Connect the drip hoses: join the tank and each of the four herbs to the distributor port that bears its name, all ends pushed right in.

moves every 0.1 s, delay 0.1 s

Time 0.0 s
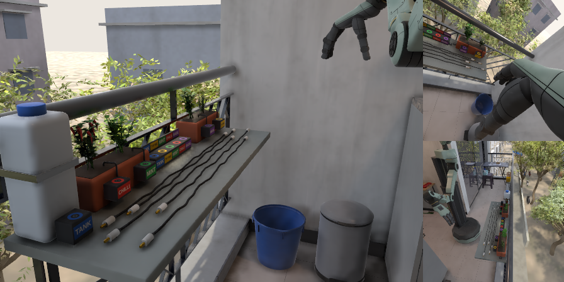C516 R610509536500600500430500571115t519487648i527625649m505626650r484626645e617500449

hold
Rm500498500
Ri497500500m500477498r500488501
Ri495500500m501448482r500451492
Ri493500499m502437455r502430465
Rm502455450r503442438
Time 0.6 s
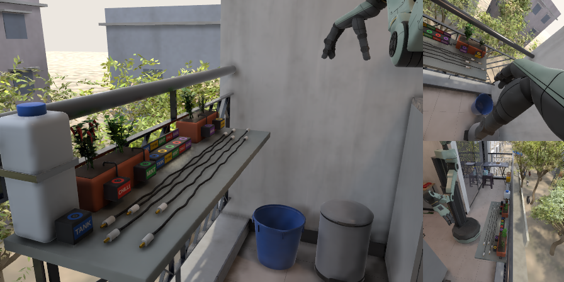C516 R610509536500600500430500571104t519487648i524625649m505597645r484605646e617500449

Rm502482466r503474446
hold
Rm500499493
Ri500501500m500499494
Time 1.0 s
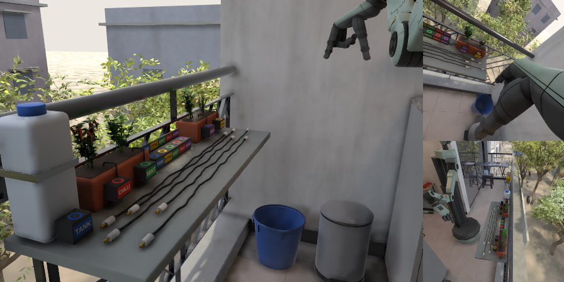C516 R610509536500600500430500571081t520487647i520621650m508553595r486548582e616500449

R494502494500499501500t500503501i500497500
R486504486501499504500t500507501i500493500
R476506476501498505500t500510501i500491500
R468509468500497506500t500511500i500491500
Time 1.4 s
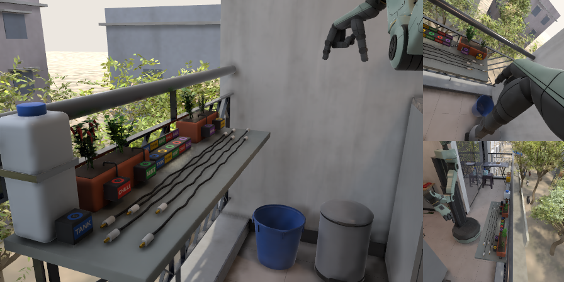C516 R607510533497600501429498571075t520490648i520617650m508552589r486548580e616503447

R465510464500498506500t500510500i500490500
R465510463499498505500t500510500i500490498
R464510463499497505500t500510500i500490492
R464511462499497505500t500510495i501490486
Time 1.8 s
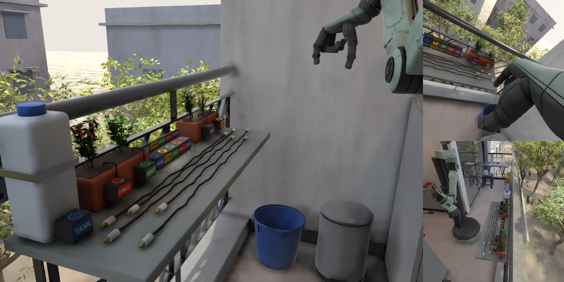C516 R592514518490599501427492568054t520504649i520603650m508552589r486548580e610515436

R465510462499497505500t501511488i502491484
R465510462498497505500t501509484i502491489
R465510462498497505500t501507486i501491495
R466510461498497504500t501507491i501491499
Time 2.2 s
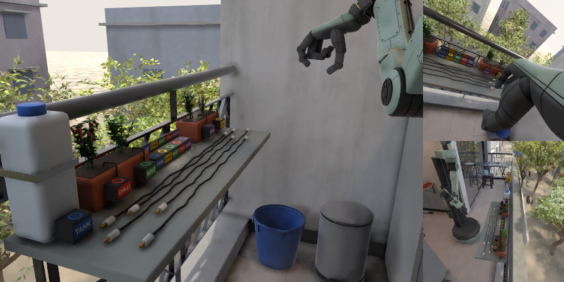C516 R576518502483599500425487565033t521519638i522589632m508552589r486548580e603525424

R466509461498497504500t501509496i501495500
R466509460498497504500t501510499i501495500
R466509460497497504500i500495500
R467509460497497504500t500506500i500496500
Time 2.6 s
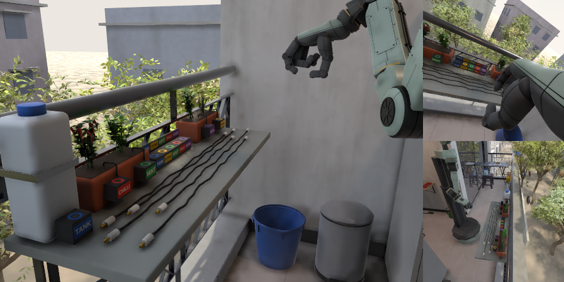C516 R561522484478597497424484562018t522529629i523581631m508552589r486548580e597532409

R468509460497497504500t500501500
R468508460497497503500t500501500
R468508460497497503500t500502500
R468508460497497503500t500501499i500497499r500501499
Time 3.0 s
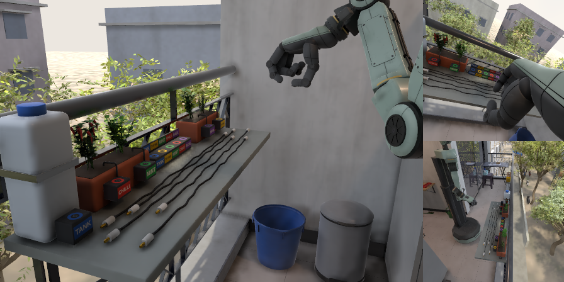C516 R546526466473596492422483560011t522534629i523577631m508552589r486548580e594537395

R469508459497497502500t500506497i501493497m500500497r500500497
R469508459497497502500t500501499i500499499m500501500r500500499
R469508459496497502500t500500501i500503501r500500501
R470508458496497502500
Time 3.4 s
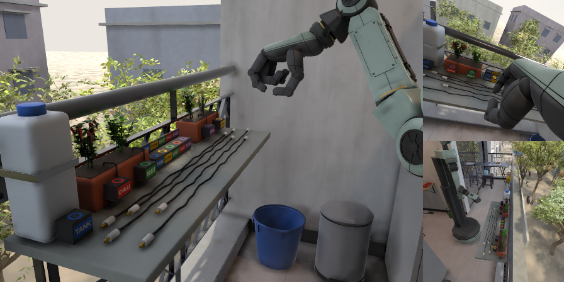C516 R532530448471595487420483557005t522538627i524573629m508552588r486548578e593539380

R470507458496498502500m500500501
R470507458496498502500
R470507458496497502500
R471507458496497501500
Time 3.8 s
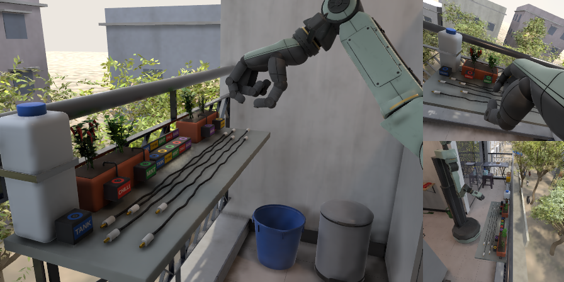C516 R519533429470594481418485555009t522536629i524577631m508553589r486548580e597539369

R471507458496497501500
R471507457496497501500
R471507457495498500500
R471507457495498500500
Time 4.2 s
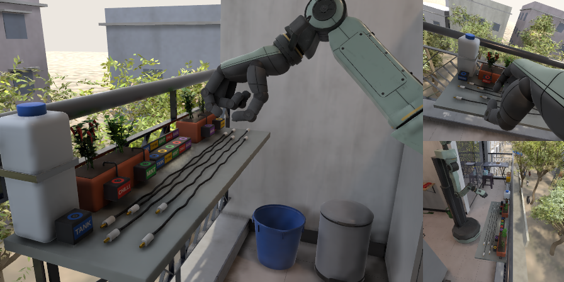C516 R506536410471592474416488552009t522536629i524577631m508553589r486548580e602539366

R471506457495497500500
R472506456495497500500
R472506456495498499500
R472506457494498499500
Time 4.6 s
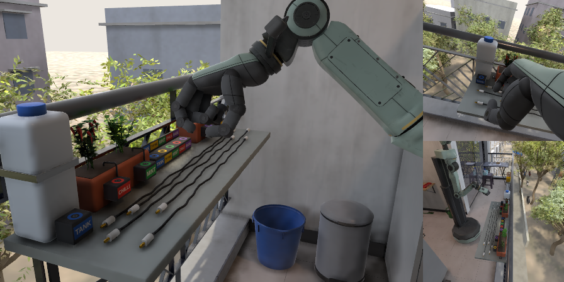C516 R494539390473591467414492550009t522536629i524577631m508553589r486548580e603539368

R475505462494497499500
R480504469494498498500
R487502481496499498500
R494500493498499500500
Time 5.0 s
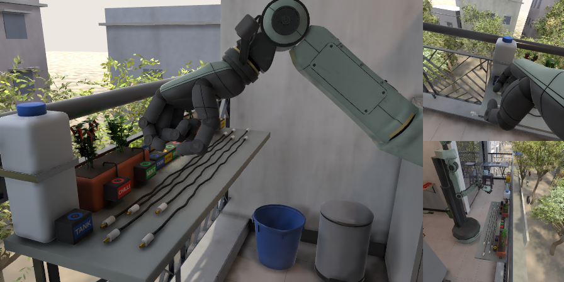C516 R484541373477588459412499547009t522536629i524577631m508553589r486548580e597539371

R499500499
hold
hold
B504500500
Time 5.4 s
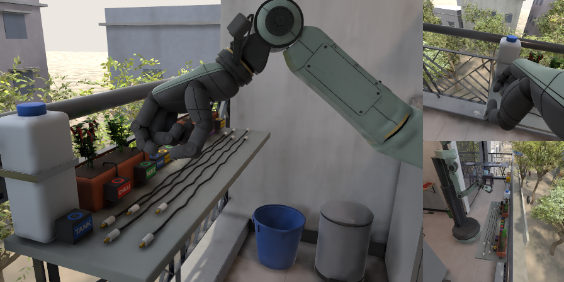C516 R482541371478588457412500547009t522536629i524577631m508553589r486548580e595539372

B514500500
B527500500
B539500500
B548500500
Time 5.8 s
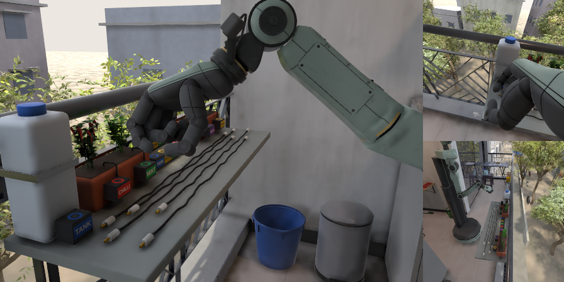C516 R479541374477588458412499547009t522536629i524577631m508553589r486548580e591539376

B552500501
B551500501
B546500501
B537500500
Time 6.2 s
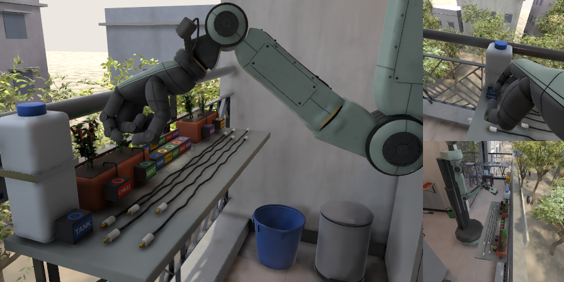C516 R463541391478588457411500546009t522536629i524577631m508553589r486548580e576539391

B526500500
B513500500
hold
hold
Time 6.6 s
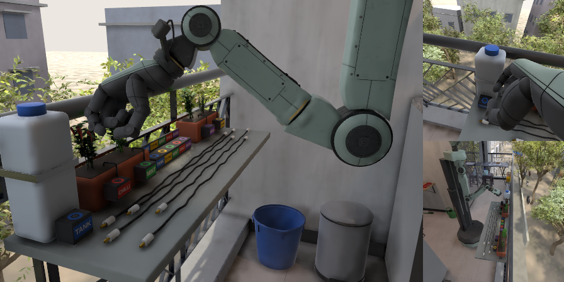C516 R454542399478588457411500546009t522536629i524577631m508553589r486548580e567539400

hold
hold
hold
hold
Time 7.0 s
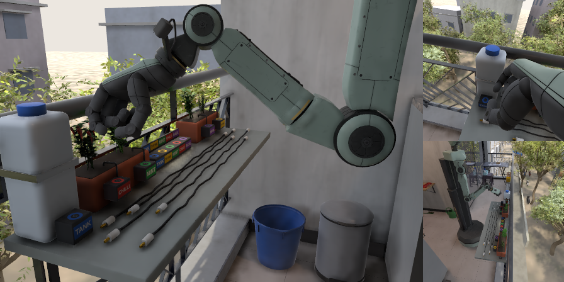C516 R455541399478588457411500546009t522536629i524577631m508553589r486548580e568539400

hold
hold
R500502500
R500507501e500507500
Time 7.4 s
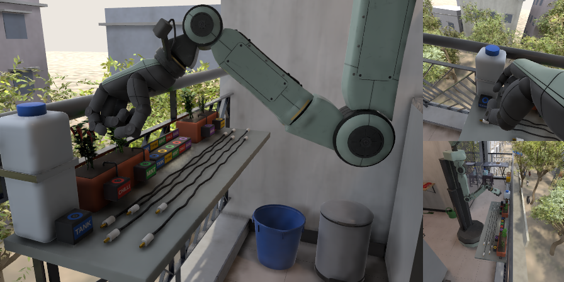C516 R455541399478588457411500546009t522536629i524577631m508553589r486548580e568539400

R500513500e499514500
R500518500e500519500
R500523500e502520500
R500526500e503521499
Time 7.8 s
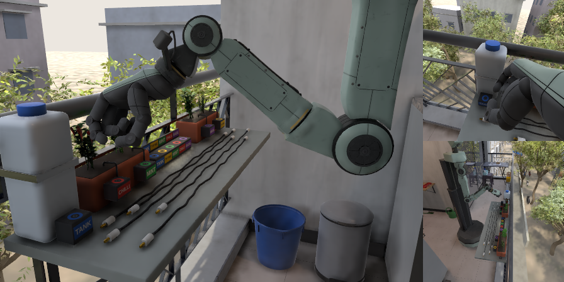C516 R455548399478588457411500546009t522536629i524577631m508553589r486548580e568547400

R500523500e502521500
R500520500e500520500
R500519500e500520500
R500520500e500520500
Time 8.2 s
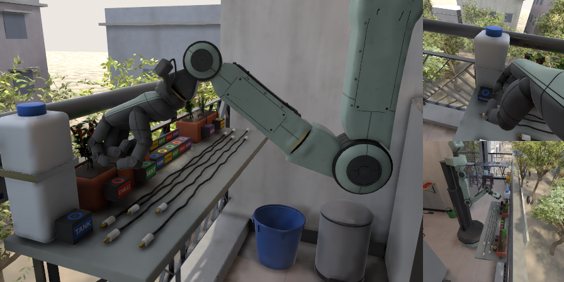C516 R455558399478588457411500546009t522536629i524577631m508553589r486548580e569556400

R500520500e500520500
R500519500e499520500
R500518500e499520500
R500520500e500520500
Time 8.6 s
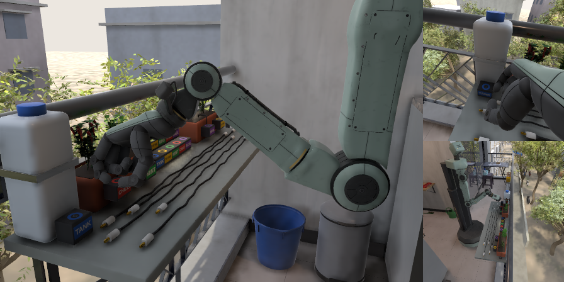C516 R455566399478588457411500546009t522536629i524577631m508553589r486548580e569562400

R500520500e500520500
R500519500e499520500
R500519500e499520500
R500520500e500520500
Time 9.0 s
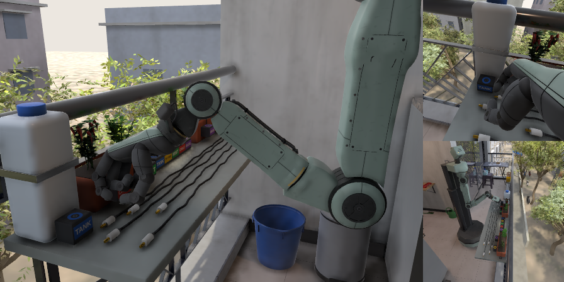C516 R455575399478588457411500546009t522536629i524577631m508553589r486548580e569571400

R500517500e498520500
R500512500e496519501
hold
hold
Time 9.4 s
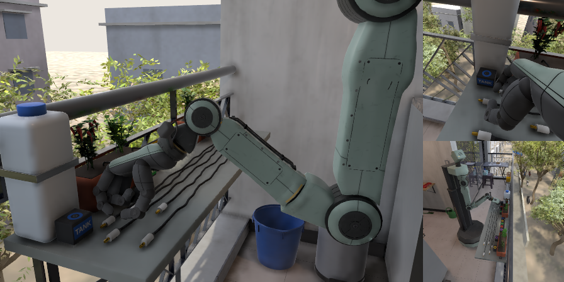C516 R455582399477588457411500546009t522536629i524577631m508553589r486548580e568580400

hold
hold
hold
R496509498
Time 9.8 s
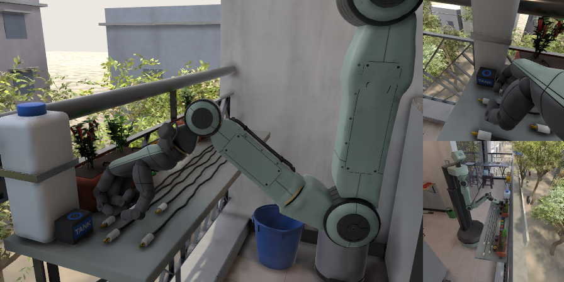C516 R455582399478588457411500546009t522536629i524577631m508553589r486548580e568580400

R493517495500501500500
R494518496
R497515498500501500500
R502509498
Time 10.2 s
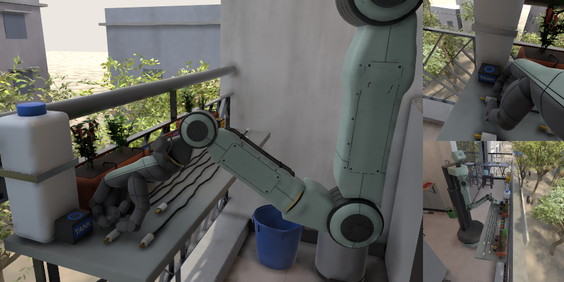C516 R452588397477588457412500547009t522536629i524577631m508553589r486548580e569580400

R506503496
R508500495
R507500496
R501500499
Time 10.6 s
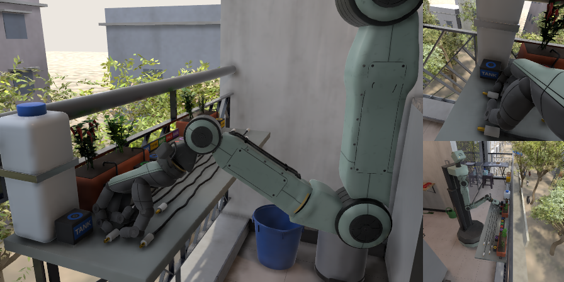C516 R455590396477588458412500548009t522536629i524577631m508553589r486548580e572580399

R496500502
hold
R499500501
hold
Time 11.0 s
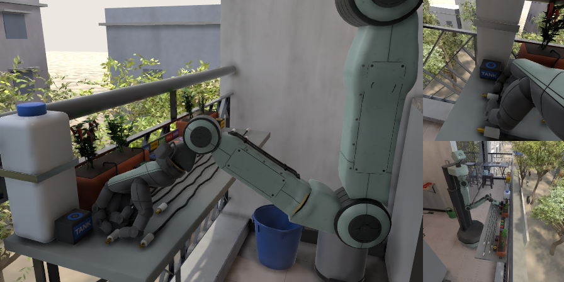C516 R454590396477588458412500548009t522536629i524577631m508553589r486548580e572580399

hold
R497505502
R495508503500499500500t500502500i500498500
R497506502t500505500i500495500
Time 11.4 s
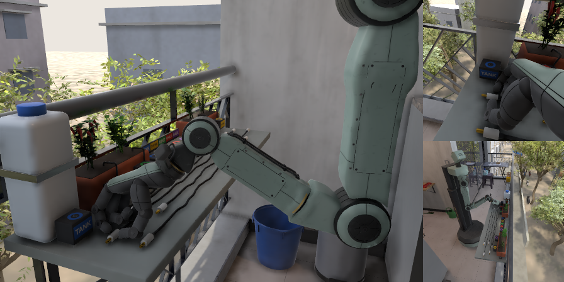C516 R453591397477588458412500547009t522536629i524577631m508552589r486548580e572580399

Ri500495500
Ri500495500
Rt499501500i501495500
Ri501495500
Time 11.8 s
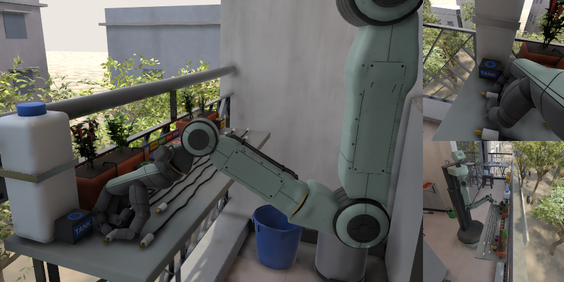C516 R453592397477588457412500547002t523541629i524571631m508552589r486548580e571580399

Rt499501498i500497498r500500499
Rt500508496i501492495m500500497r500500497
Rt501515492i503487491m500500496r500500496
Rt501516492i503486492r500500496
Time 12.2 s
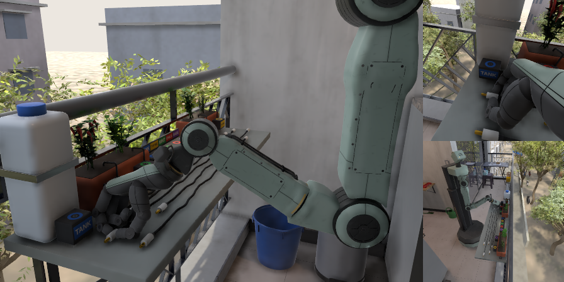C516 R453592397477588457412500547000t523541628i525568630m508553588r486548578e571580399

Rt501517492i502485492m500500496r500500497
Ri501485492m500500496r500500497
Rm500500496r500501497
Rt503517491m500500496r500501497
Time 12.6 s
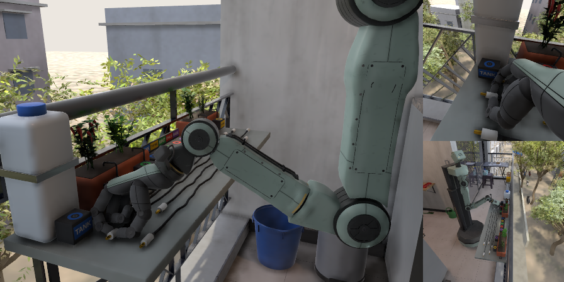C516 R453592397477587457412500547000t522542628i528567629m508553582r486549574e572580399

Rm500500496r500501497
hold
R500501500501499500500m500501497r500501497
R500495500502498499500
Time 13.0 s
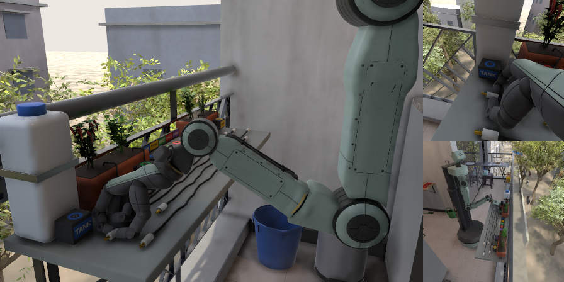C516 R453592397477588457412500547000t523542628i526567629m508553578r486550570e571580399

R500489501504497498500
R500483502507494497500t502514494i501489495m500501499r500502498
R500480502510491496500t502509496i500493497m500501498
R500478504513490495500i501494497
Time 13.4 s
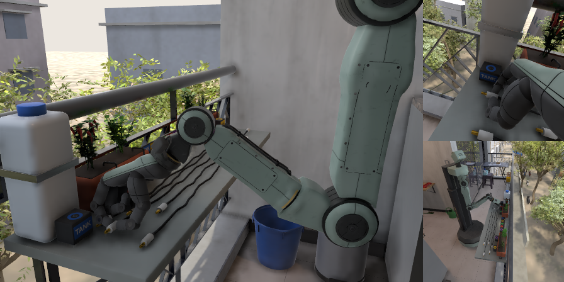C516 R453587398483592464408499540000t523542628i525567630m508554576r486552567e567580400

R501475507514489495500t502510495i502492496
R502474509514489495500t502512494i502490494m500500501
R503474511514489496500t502514493i502488493
R503476513514489497500t502515492i502486492r500499501
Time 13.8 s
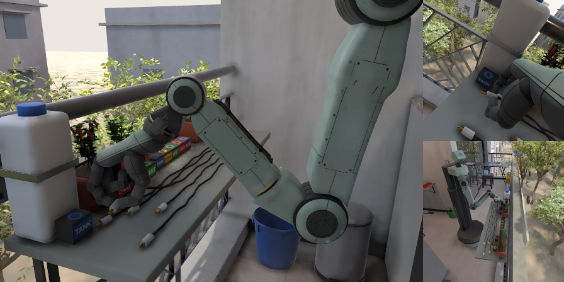C516 R455575403495599485403499523000t524542628i525568630m508555575r486552567e550579402

R503477514514488497500t502514493i503487493
R504480517514489498500t501512494i502489494
R505482519515489499500t501511495i501490495r500500499
R507486521515489499500t501507497i499493497m500500499r500501499
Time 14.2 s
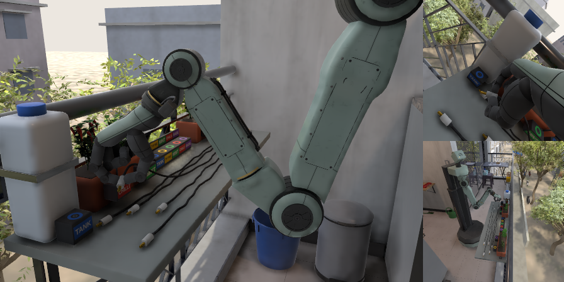C516 R456567410498600503400498507000t524542628i526568630m508555576r486552567e542577403

R507489523514489500500i501494497
R507492524514489500500
R507493524515490501500m500500501r500500501
R507495524515490502500
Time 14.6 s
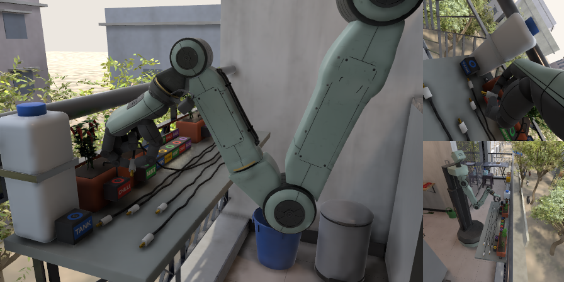C516 R459562421496597524401498490000t524542628i524568631m508555575r486552566e539576405

R508498525514489502500
R508499525514489503500
R507500525514490504500
R506501525514490505500
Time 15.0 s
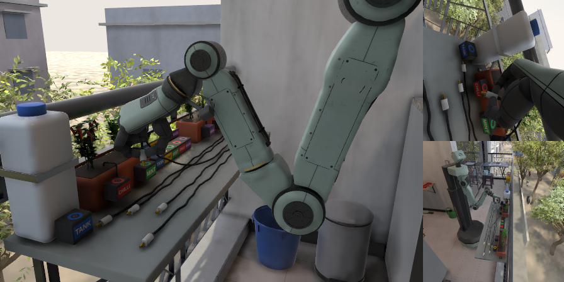C516 R462561432486589543404498473000t524542628i524568631m508555576r486552567e545578406

R505502526514489505500t501508496i502492496
R503502526513489506500
R500504526513490507500t501507497i501493496
R497505525513490507500t501509496i501491495
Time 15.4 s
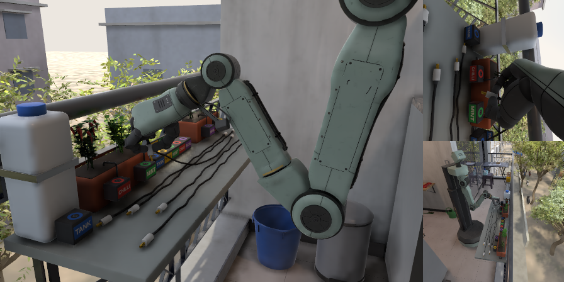C516 R463561445470577556410497457000t524542628i525568631m508555576r486552567e555579406

R495506524513489507500t501508497i501492496
R493508522512489508500t501510496i502491495
R491508521512490509500t501512495i502489494
R490507517512490509500t501513493i502487492
